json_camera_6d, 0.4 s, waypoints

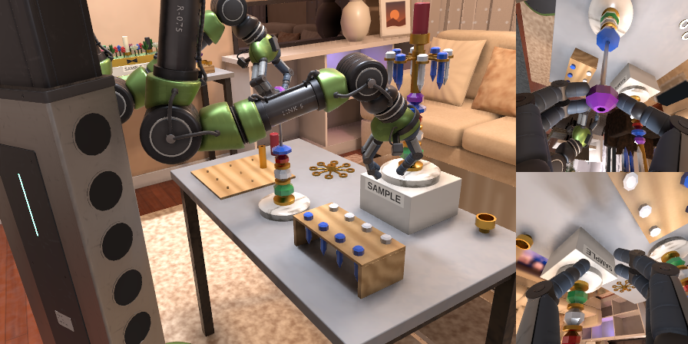R 275 -7 895, 10 73 67, -99 2 13, 31, tips 0 -24 146, 12 24 147, -12 24 147. L 54 -186 1039, 34 94 8, 64 -29 71, 29, tips 0 24 129, 12 -22 130, -12 -22 130. Base. Camera 538, -7 -92 -39
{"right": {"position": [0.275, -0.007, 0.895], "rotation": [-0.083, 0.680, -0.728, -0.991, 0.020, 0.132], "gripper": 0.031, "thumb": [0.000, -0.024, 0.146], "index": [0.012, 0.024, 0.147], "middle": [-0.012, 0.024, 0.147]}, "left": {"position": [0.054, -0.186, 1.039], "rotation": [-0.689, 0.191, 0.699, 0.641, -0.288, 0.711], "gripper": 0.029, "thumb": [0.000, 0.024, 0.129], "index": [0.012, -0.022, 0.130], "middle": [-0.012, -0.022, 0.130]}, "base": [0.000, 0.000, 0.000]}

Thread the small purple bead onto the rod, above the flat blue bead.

{"right": {"position": [0.275, -0.007, 0.894], "rotation": [-0.083, 0.681, -0.728, -0.991, 0.021, 0.132], "gripper": 0.031, "thumb": [0.000, -0.025, 0.146], "index": [0.012, 0.024, 0.146], "middle": [-0.012, 0.024, 0.146]}, "left": {"position": [0.059, -0.121, 1.066], "rotation": [-0.689, 0.192, 0.699, 0.641, -0.288, 0.711], "gripper": 0.014, "thumb": [0.000, 0.013, 0.124], "index": [0.012, -0.014, 0.127], "middle": [-0.012, -0.014, 0.127]}, "base": [0.000, 0.000, 0.000]}
